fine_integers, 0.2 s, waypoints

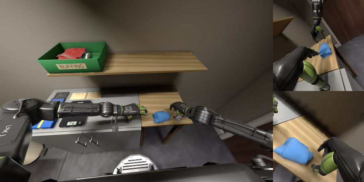R 393 -286 865, 10 9 -99, 99 11 11, 30, tips 15 15 124, 15 78 125, 6 43 74, -10 40 66, -21 39 59. L 374 -41 878, 8 -36 -93, -18 91 -37, 96, tips 15 12 123, 21 -101 126, 4 -106 125, -12 -106 121, -28 -102 104. Base. Camera 101 -8 1441, 67 -5 -74, -8 -100 0
39252,-28590,86512,20760,23206,2078,3020,1518,1548,12440,1534,7818,12540,570,4318,7399,-998,4047,6579,-2138,3875,5929,37440,-4138,87753,-2908,30309,-5740,9600,1528,1216,12300,2052,-10121,12561,416,-10616,12487,-1245,-10645,12139,-2768,-10189,10357,0,0,0

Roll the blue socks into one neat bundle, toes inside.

38970,-27165,87035,20621,23234,2047,3723,1519,1040,12440,1534,8338,12541,567,4310,7400,-1002,4058,6538,-2110,3876,5929,37445,-4140,87754,-2910,30309,-5740,9600,1524,1222,12297,2081,-10544,12360,417,-10598,12489,-1251,-10662,12135,-2807,-10394,10228,-5,5,0
